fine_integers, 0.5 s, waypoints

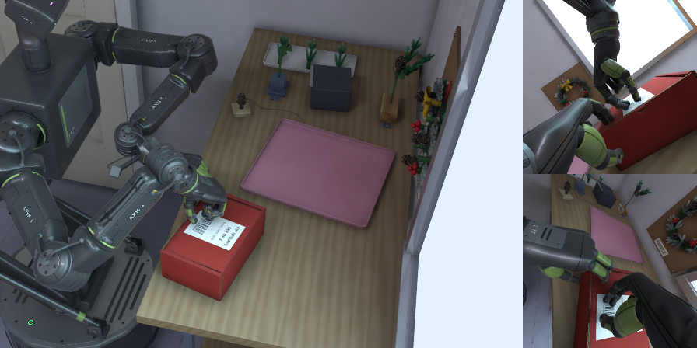R 474 -222 922, -6 -11 -99, 69 71 -12, 18, tips 15 29 124, 23 61 124, 6 63 125, -10 40 66, -22 39 60. L 455 -151 898, 61 -18 -77, -75 18 -63, 50, tips 15 -14 125, 24 -79 125, 6 -80 126, -10 -40 66, -21 -39 59. Base. Camera 756 -1199 2051, -11 71 -70, 98 20 5
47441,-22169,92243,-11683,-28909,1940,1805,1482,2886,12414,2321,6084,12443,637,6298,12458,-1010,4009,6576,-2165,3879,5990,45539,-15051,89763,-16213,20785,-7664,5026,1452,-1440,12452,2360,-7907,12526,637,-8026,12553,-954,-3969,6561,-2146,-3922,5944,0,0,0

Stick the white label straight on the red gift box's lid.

45240,-26140,91888,-11619,-28864,1992,2295,1451,2848,12470,2421,6684,12543,686,6539,12573,-983,3972,6624,-2145,3878,6002,45566,-15132,88772,-16363,21074,-7359,3558,1460,-1450,12454,2329,-7900,12527,647,-6727,12353,-959,-3971,6573,-2121,-3951,5995,-6,-3,5
